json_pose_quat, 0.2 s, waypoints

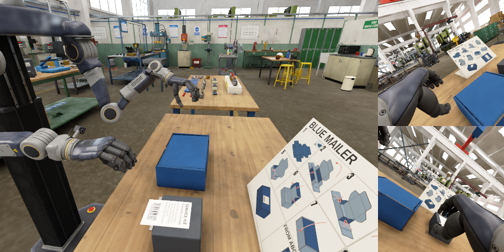R 448 -195 935, 68 9 -72, 73 2 69, 30, tips 15 24 125, 21 69 126, 4 70 125, -12 70 122, -27 72 109. L 568 169 1021, 37 -39 -84, -84 24 -48, 53, tips 15 -13 124, 21 -81 126, 4 -81 125, -13 -82 121, -28 -84 109. Base. Camera 694 -619 1262, -14 90 -41, 99 15 0
{"right": {"position": [0.448, -0.195, 0.935], "rotation": [0.233, 0.639, 0.674, 0.290], "gripper": 0.030, "thumb": [0.015, 0.024, 0.125], "index": [0.021, 0.069, 0.126], "middle": [0.004, 0.070, 0.125], "ring": [-0.012, 0.070, 0.122], "little": [-0.027, 0.072, 0.109]}, "left": {"position": [0.568, 0.169, 1.021], "rotation": [0.042, -0.551, 0.785, -0.279], "gripper": 0.053, "thumb": [0.015, -0.013, 0.124], "index": [0.021, -0.081, 0.126], "middle": [0.004, -0.081, 0.125], "ring": [-0.013, -0.082, 0.121], "little": [-0.028, -0.084, 0.109]}, "base": [0.000, 0.000, 0.000]}

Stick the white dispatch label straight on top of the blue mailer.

{"right": {"position": [0.447, -0.250, 0.923], "rotation": [0.275, 0.631, 0.657, 0.308], "thumb": [0.015, 0.025, 0.124], "index": [0.020, 0.069, 0.126], "ring": [-0.012, 0.070, 0.121]}, "left": {"thumb": [0.016, -0.013, 0.124], "ring": [-0.013, -0.081, 0.121]}}
